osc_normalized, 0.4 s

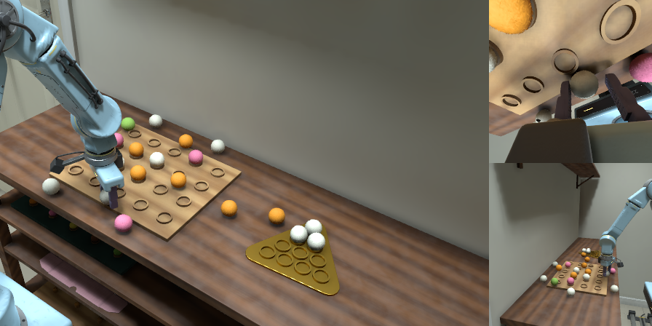R 430 43 38, 1 0 -100, -42 -91 0, 48. Base. Camera -147 -617 758, 71 38 -59, 52 -85 8

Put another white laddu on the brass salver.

[0.000, 0.000, 0.000, 0.000, 0.000, 0.000, 0.12, 0.000, 0.000, 0.000]
